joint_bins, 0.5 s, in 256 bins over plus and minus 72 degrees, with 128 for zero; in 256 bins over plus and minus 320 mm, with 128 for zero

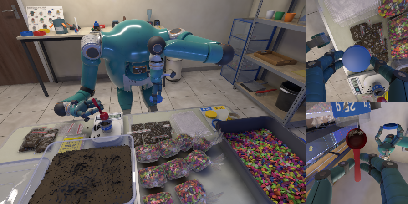R joints 16 16 30 121 121 -65 -162, 420 -234 164, 55 79 27, -83 55 8, 8, tips 0 -13 144, 12 13 147, -12 13 146. L joints 116 48 -62 120 -85 100 76, 406 33 172, 0 0 -100, 92 -38 0, 53, tips 0 35 146, 12 -35 147, -12 -35 147. Torso joints 269. Base. Camera 1019 -131 576, -80 19 -56, 24 97 -1

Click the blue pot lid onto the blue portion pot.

129 124 129 124 133 124 122 0 128 128 128 128 128 128 128 128 128 128 128 128 128 128 128 128 78 128 128 128 128 128 128 128 128 128 128 128 128 128
